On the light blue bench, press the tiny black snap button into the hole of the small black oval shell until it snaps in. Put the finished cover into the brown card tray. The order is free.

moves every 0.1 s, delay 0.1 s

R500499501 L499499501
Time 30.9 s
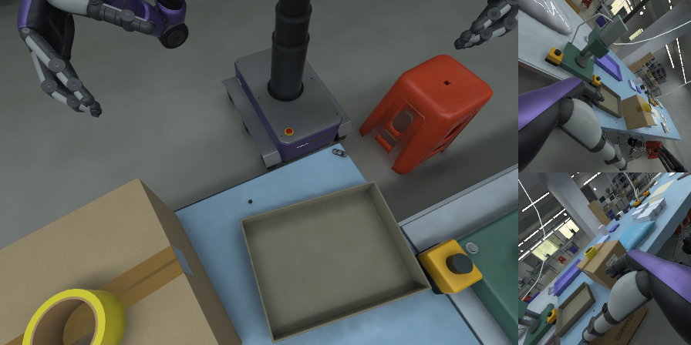C564 R423596357585534460453513413168t526482716i537682718m507683719r478684713l451681680e407666483 L601586395406517470466465587168t526518716i537318718m507317719r478316713l451319680e712625537

R499499501i499500500m500497500
Ri496500500m500466497r500482502l500496502
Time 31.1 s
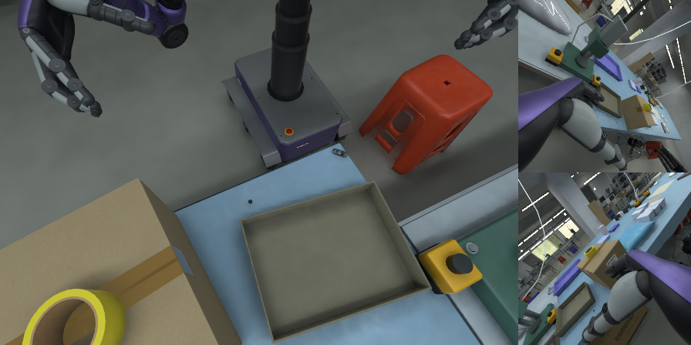C564 R423596356585534460453513413168t526482716i537682718m507682719r478684713l451681680e407666483 L600586395406517470466465587168t526518716i537318718m507317719r478316713l451319680e712625537

Ri493500499m501423474r501428488l503461511
Ri492500499m503407433r503398448l510407492
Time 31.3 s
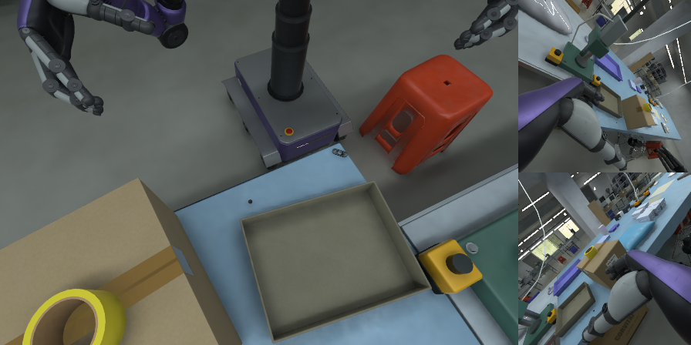C564 R423596357585534460453513413154t526482716i533682718m507641713r478653714l452668686e407665483 L600586395406517470466465587168t526518716i537318718m507317719r478316713l451319680e712625537

Ri494501499m503435426r504416408l513396443
Rm503474449r503463421l509436421
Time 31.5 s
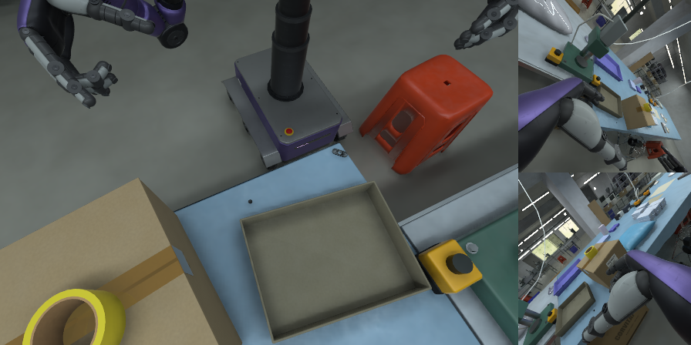C564 R423596357585534460454514413125t526481716i528682717m510581656r481576657l460583668e406665483 L600586395406517470466465587168t526518716i537318718m507317719r478316713l451319680e712625537

Ri499500500r501494460l502484440
Rm501499490l500501478
